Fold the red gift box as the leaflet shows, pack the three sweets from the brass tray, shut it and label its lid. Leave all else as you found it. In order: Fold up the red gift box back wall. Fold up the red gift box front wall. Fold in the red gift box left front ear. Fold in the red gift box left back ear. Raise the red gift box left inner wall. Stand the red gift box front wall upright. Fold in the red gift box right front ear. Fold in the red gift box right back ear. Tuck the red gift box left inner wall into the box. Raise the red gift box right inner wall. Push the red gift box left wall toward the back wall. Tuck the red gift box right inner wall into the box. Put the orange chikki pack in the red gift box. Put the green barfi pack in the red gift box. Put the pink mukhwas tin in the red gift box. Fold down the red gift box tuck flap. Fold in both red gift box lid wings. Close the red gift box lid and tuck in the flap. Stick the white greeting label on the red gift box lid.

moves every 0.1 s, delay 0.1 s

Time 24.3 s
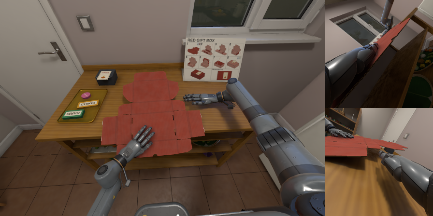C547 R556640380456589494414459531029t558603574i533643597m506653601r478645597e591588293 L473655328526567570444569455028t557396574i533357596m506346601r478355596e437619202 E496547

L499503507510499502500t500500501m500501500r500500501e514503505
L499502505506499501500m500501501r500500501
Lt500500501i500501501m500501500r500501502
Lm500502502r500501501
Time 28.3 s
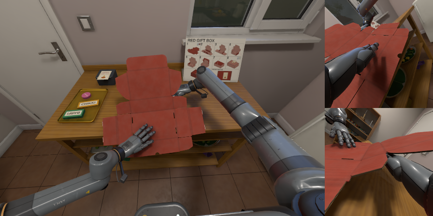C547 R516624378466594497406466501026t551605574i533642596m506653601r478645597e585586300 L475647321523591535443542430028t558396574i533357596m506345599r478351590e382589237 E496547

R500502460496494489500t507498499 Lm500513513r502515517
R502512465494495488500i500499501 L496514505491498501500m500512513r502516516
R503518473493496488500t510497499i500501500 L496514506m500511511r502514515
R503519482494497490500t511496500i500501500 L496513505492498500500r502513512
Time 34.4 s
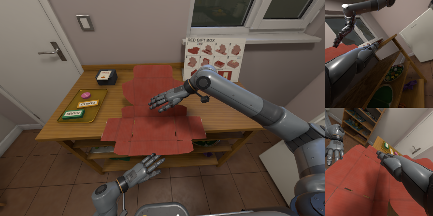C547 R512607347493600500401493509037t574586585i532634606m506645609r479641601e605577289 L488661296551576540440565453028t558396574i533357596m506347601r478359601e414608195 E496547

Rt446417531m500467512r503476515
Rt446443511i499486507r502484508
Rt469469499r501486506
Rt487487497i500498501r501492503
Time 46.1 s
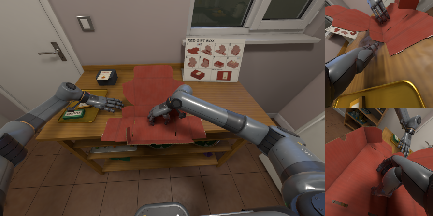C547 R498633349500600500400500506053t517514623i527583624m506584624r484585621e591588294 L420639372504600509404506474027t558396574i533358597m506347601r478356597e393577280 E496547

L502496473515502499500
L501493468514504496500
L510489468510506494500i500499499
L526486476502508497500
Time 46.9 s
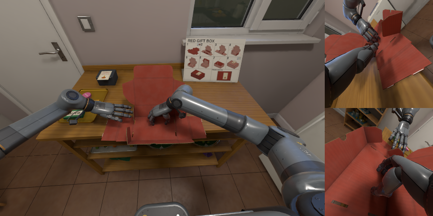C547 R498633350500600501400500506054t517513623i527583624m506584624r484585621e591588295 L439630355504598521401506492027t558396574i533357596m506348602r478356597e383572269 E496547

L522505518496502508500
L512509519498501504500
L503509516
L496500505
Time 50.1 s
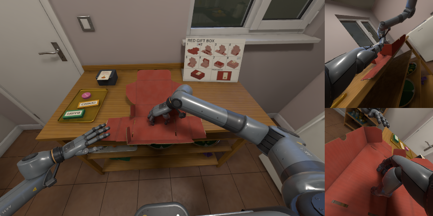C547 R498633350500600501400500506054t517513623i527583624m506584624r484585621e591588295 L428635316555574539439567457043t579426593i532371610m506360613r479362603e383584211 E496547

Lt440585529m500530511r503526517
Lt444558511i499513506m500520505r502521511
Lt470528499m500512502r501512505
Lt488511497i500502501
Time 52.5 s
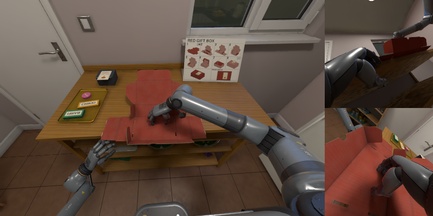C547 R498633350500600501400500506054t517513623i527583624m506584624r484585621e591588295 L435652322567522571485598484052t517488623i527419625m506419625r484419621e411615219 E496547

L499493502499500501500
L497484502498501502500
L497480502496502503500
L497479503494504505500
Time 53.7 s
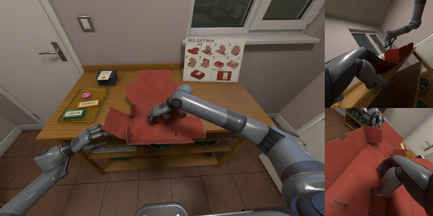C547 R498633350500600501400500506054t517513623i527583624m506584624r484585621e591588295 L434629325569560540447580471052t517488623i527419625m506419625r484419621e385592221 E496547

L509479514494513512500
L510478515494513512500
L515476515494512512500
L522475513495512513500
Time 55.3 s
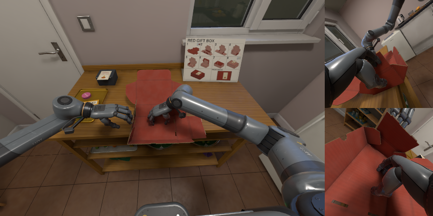C547 R498633350500600501400500506054t517513623i527583624m506584624r484585621e591588295 L453613332552585510416553486052t517488623i527419624m506419625r484419621e377575248 E496547

L462521497503492487500
L464521497503492487500i500501500
L471517498502493490500
L480512500501495493500
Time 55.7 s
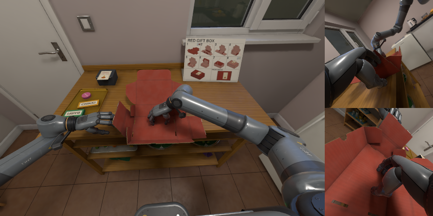C547 R498633350500600501400500506054t517513623i527583624m506584624r484585621e591588295 L438620330565574519429567480052t517488623i527419625m506419625r484419621e378582237 E496547

L490506502
hold
hold
hold
L495491503498500502500t500495500i500505500m500505500r500505500
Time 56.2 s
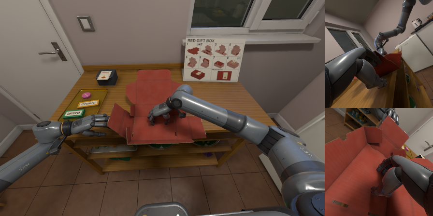C547 R498633350500600501400500506054t517513623i527583624m506584624r484585621e591588295 L436621330566572521431570479052t517488623i527419625m506419625r484419621e379583235 E496547

L489478504495500504500
L484465505492500506500t500495500i500505500m500505500r500505500
L484459505490499507500t500496500i500504500m500504500r500504500
L500466506489498509500t500496500r500503500
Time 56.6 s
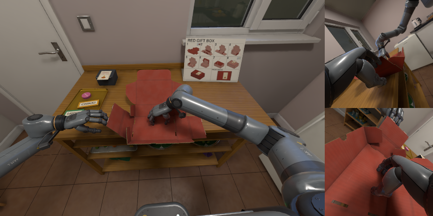C547 R498633350500600501400500506054t517513623i527583624m506584624r484585621e591588295 L430610330561578515427563473042t517483624i526424625m506425625r485424621e374570236 E496547

L519479506487496511500t500492499i500504499m500503499
L531490506486495511500t501482496i499510498m500506498r500501500
L537495506486494511500t500499500i500501500m500501500
L539497507486494511500t499506501i500497501m500498501
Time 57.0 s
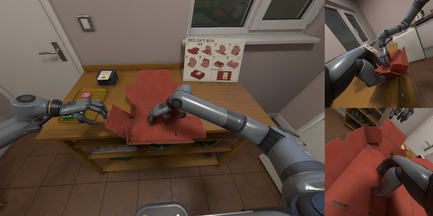C547 R498633350500600501400500506054t517513623i527583624m506584624r484585621e591588295 L438601331547588502420543458023t518470622i525432623m506430623r485426621e372558242 E496547

L539498507487494511500
L540499505487494510500
L541501502487492508500
L538506496490489501500
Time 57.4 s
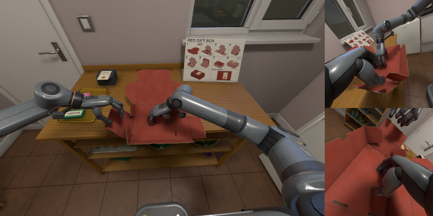C547 R498633350500600501400500506054t517513623i527583624m506584624r484585621e591588295 L455600332533594487420520444035t516479623i526427625m506427625r485427621e374554254 E496547

L532511489495486494500
L526515484498485490500
L522516483500485489500
L521517483500486488500
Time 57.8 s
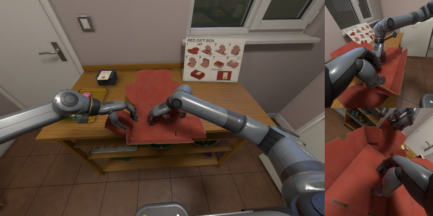C547 R498633350500600501400500506054t517513623i527583624m506584624r484585621e591588295 L469605326543589489435522427036t516479623i526427625m506427625r485427621e374555250 E496547

L521517483500486488500
L522517483500486489500
L522516483501486489500
L522516484501485488500
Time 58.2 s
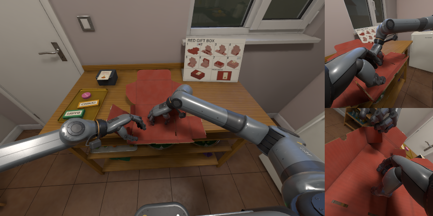C547 R498633350500600501400500506054t517513623i527583624m506584624r484585621e591588295 L479611317560580500457532416036t516479623i526427625m506427625r485427621e373560245 E496547

L521517485501486489500e504535486
L515516491501488491500e507541481
L509515498502490493500e510539481
L506515505504491494500e513540478
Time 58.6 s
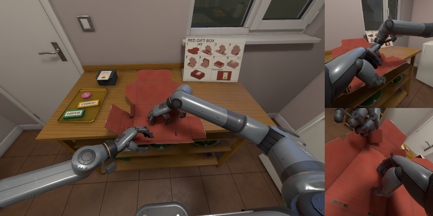C547 R498633350500600501400500506054t517513623i527583624m506584624r484585621e591588295 L487617311570570515480539410036t516479623i526427625m506427625r485427621e376576238 E496547

L503515509504492495500e519544472
L501515511504493496500e526546464
L502514511505493496500e537550456
L506510510505495495500e557555446
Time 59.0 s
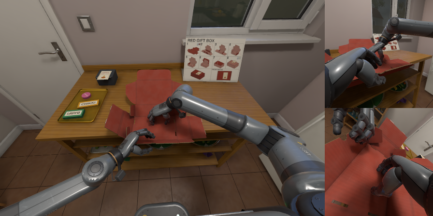C547 R498633350500600501400500506054t517513623i527583624m506584624r484585621e591588295 L488623315572563528494547412036t516479623i526427625m506427625r485427621e388596222 E496547

L501511509503494497500e574550440
L496511507501495499500e555528459
Le522508485
L500502504
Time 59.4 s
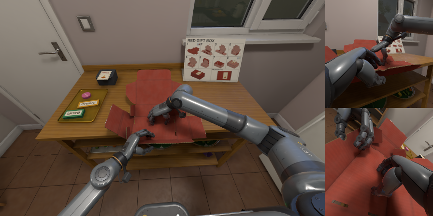C547 R498633350500600501400500506054t517514623i527584624m506584624r484585621e591588295 L487627318572559536502550414036t516479623i526427625m506427625r485427621e408610205 E496547

Lt500498500i500502500m500502500r500502500
Lt500495500i500505500m500505500r500505500
Lm500505500r500505500
Lt500496500i500505500m500505500r500505500
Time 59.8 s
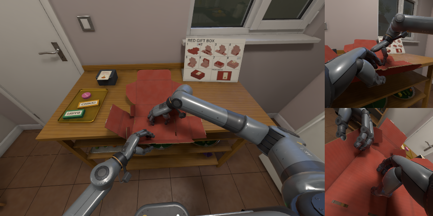C547 R498633350500600501400500506054t517513623i527583624m506584624r484585621e591588295 L488627318572559536502550414030t517477623i526430625m506430625r485430621e409610205 E496547

Lt500496500i500505500m500505500r500505500
L500501502i500505500m500505500r500505500
Lt500497500i500505500m500505500r500505500
Lt500496500i500505500m500505500r500505500
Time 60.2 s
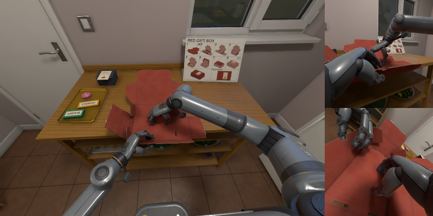C547 R498633350500600501400500506054t517513623i527583624m506584624r484585621e591588295 L487627317572559536502550414019t517472623i525436625m506436625r486436621e409610205 E496547

Lt500496500i500505500m500505500r500505500
Lt500496500i500505500m500505500r500505500
Lt500496500i500505500m500505500r500505500
Lt500496500i500505500m500505500r500505500
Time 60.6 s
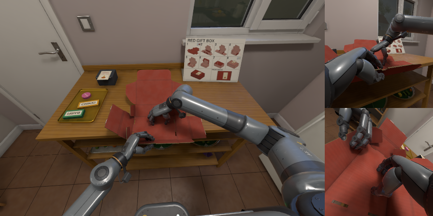C547 R498633350500600501400500506054t517513623i527583624m506584624r484585621e591588295 L487627317572559536502550414009t517468623i524442625m506442625r486442621e409610205 E496547

Lt500496500i499505500m500505500r500506500
Lt500496500i500504500m500504500r500501500
Lt501495499i500503499m500502499r500503499
Lt502480492i499510495m500505496r500505498
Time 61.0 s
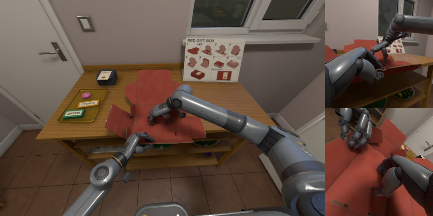C547 R498633350500600501400500506054t517513623i527583624m506584624r484585621e591588295 L487627318572559536502551414001t517465624i524448625m506446625r487445622e409610205 E496547

Lt505468484i499517491m500509494r501507497
Lt505464481i498519490m500512494r501508497
Li498520490m500513494
hold
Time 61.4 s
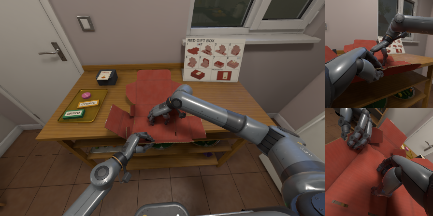C547 R498633350500600501400500506054t517513623i527583624m506584624r484585621e591588295 L488627318572559536502551414000t516462623i524449624m506447624r487445622e409610205 E496547

Lr501508496
Lt506466481
L501501502
L505496503498501498500e466486527
L502499504494500499500e438469551
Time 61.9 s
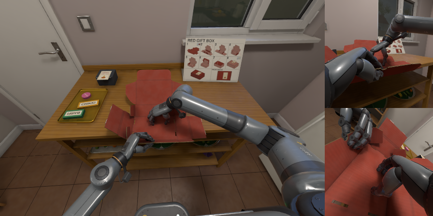C547 R498633350500600501400500506054t517513623i527583624m506584624r484585621e591588295 L488627318573559536502551414000t516462623i524449624m506447625r487446621e404608209 E496547

L497501505491499500500i498521489r500505498e442462555
L495502506491499501500e460466546
L495502507491499501500e474473536
L495502508491499501500
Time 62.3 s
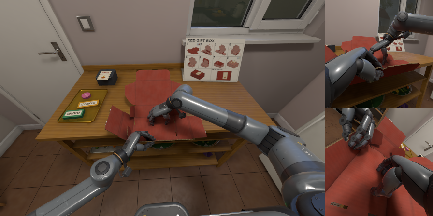C547 R498633350500600501400500506055t517513623i527584624m506584624r484585621e591588295 L488626319573561529502541409000t517461623i524449624m506448625r487447621e385595229 E496547

L495502508491499501500
L495502508491499501500
L495502508491500501500
L495502508491500501500
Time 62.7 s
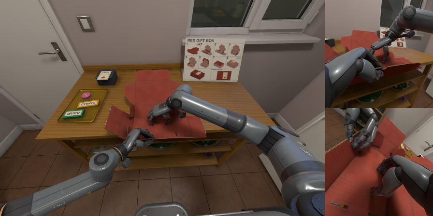C547 R498633350500600501400500506055t518513623i527584624m506584624r484585621e591588295 L488625321573565522502530405000t517461623i524449624m506448625r487447621e381587240 E496547

L495502508491499500500
L495502509491499500500
L495502509491499501500
L495503508491499501500
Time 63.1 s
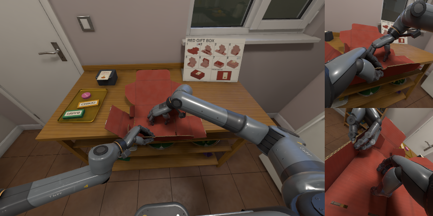C547 R498633350500600501400500507055t518513623i527584624m506584624r484585621e591588295 L488624322574566513502518402000t517462623i524449624m506448625r487447621e379581247 E496547

L495503509492499501500
L495503509492500501500
L495503509491500501500
L495503509491499501500
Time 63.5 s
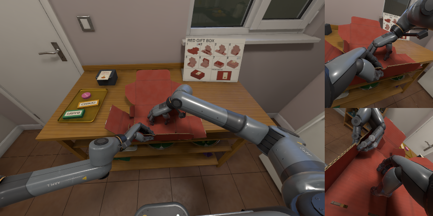C547 R498633350500600501400500507055t518513623i527584624m506584624r484585621e591588295 L488624324574567505502506400000t517462623i524449624m506448625r487448621e378575254 E496547

L495503509492499501500
L495503508493499501500
hold
hold
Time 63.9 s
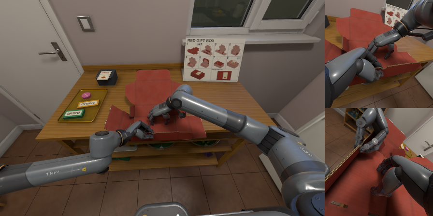C547 R498633350500600501400500507055t518513623i527584624m506584624r484585621e591588295 L488624325574567499502496400000t517462623i524449624m506448624r487448621e378571258 E496547

hold
R503505499
R504491499
R505471500
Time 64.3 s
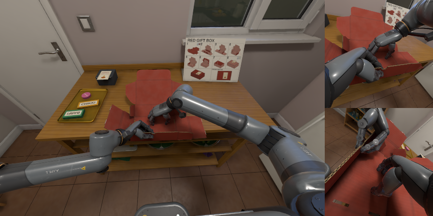C547 R499631348500600499400500506057t517511624i527584625m506585624r484585621e592587294 L487624325574568499502496400000t517462623i524449624m506448624r487447621e378570257 E496547

R508455498501500503500t500497500m500501500e514482501
R522460491501500505500t500498500
R537471487500500507500
R546479484499500507500
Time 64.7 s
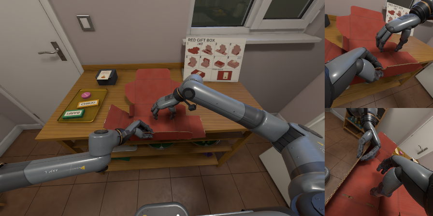C547 R508615345493600501400493507060t517509624i527584625m506585624r484585621e603580289 L487624326573568499502496400000t517462623i524449624m506448625r487447621e378570257 E496547

R548484482500501506500
R548490479500502504500
R547494477499503502500
R547497477499503501500
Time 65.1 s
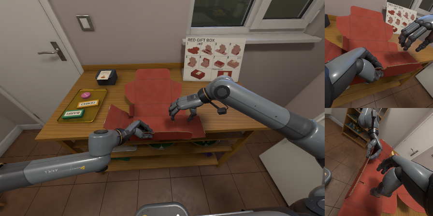C547 R528609336486599502401486509060t517509624i527584625m506585624r484585621e619573270 L487624326573568499502496400000t517462622i524449624m506448625r487447621e378570257 E496547

R546499478499503500500
R537500482499502500500
R526500487499502500500
R514501493e505487486
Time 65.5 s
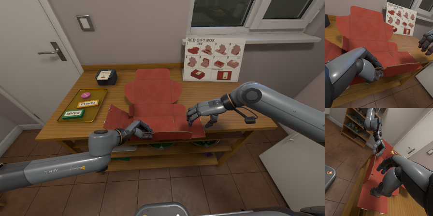C547 R544609328485599502402485513060t517509624i527584625m506585624r484585621e626563254 L487624326573568499502496400000t517462622i524449624m506448625r487447621e378570257 E496547

hold
hold
hold
Ri500501500
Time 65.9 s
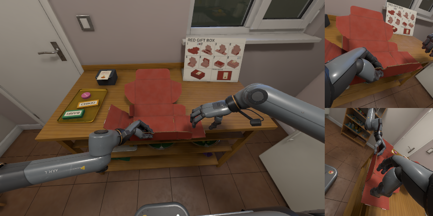C547 R545609327486599502402486514060t517509624i527584625m506585624r484585621e627562253 L487624326573568499502496400000t517462622i524449624m506448625r487447621e378570257 E496547

Rt500494500i501508499m500503500r500501500
Rt500479498i502523495m500515498r499508499
Rt500465491i503533489m500528493r498519497
Rt500463483i503531486m500536487r497531491
Rt500474485i503523487m500531486r497532488
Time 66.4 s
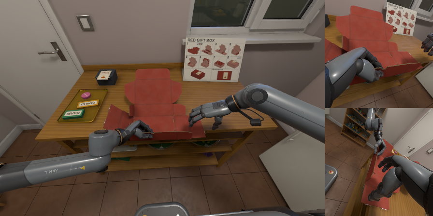C547 R545609327486599502402486514096t517482620i530612617m506606620r483599619e626562253 L487624326573568499502496400000t517462622i524449624m506448625r487447621e378570257 E496547

Ri501513491m500518489r497526486
Rt499485490
Rm500502498
R501500499t500496497i500498502m500498502r500497502
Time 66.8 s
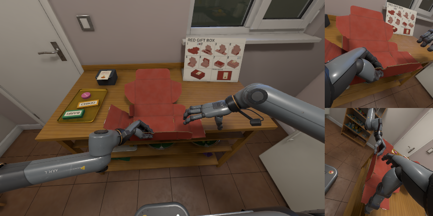C547 R545609327486599502402486514096t517467611i532629606m506630607r480630605e626562253 L487624326573568499502496400000t517462622i524449624m506448625r487447621e378570257 E496547

R503502490t500509507i499493507m500492507r501490508
R507504479t500516510i499489510m500489510r501489509
R510507468t500508505i499488509m500489509r501489509e504493467
R511508461i499493504r500496503e502511454
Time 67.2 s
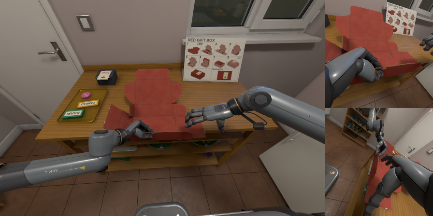C547 R547610321486599502402486514096t517475616i531621614m506622616r481620613e628559244 L487624325573568499502496400000t517462623i524449624m506448624r487447621e378570256 E496547

R510515466i499494504m500494503r501495503 Lt506466483m500512493
R505527479m500496502
R498534500t500500499
R494533522t500503500r500499501
